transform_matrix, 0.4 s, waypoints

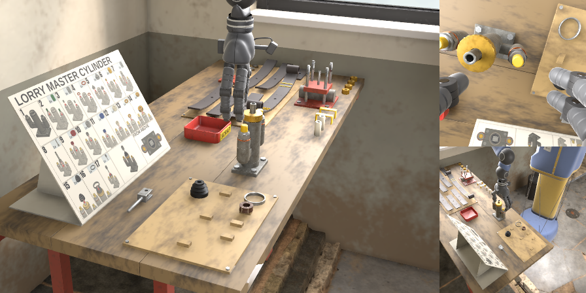R 761 -121 184, -1 -2 -100, 20 98 -2, 95, tips 0 -64 177, 15 52 178, -15 54 178. Base. Camera 775 1106 629, 2 -91 -41, -100 -3 2
matrix: -0.980 0.196 -0.008 0.761 0.197 0.980 -0.015 -0.121 0.005 -0.017 -1.000 0.184; gripper: 0.095; thumb: 0.000 -0.064 0.177; index: 0.015 0.052 0.178; middle: -0.015 0.054 0.178
base: 0.000 0.000 0.000

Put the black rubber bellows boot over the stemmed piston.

matrix: -0.990 -0.139 0.000 0.787 -0.139 0.990 -0.015 -0.089 0.002 -0.014 -1.000 0.146; gripper: 0.064; thumb: 0.000 -0.049 0.176; index: 0.015 0.036 0.162; middle: -0.015 0.037 0.164
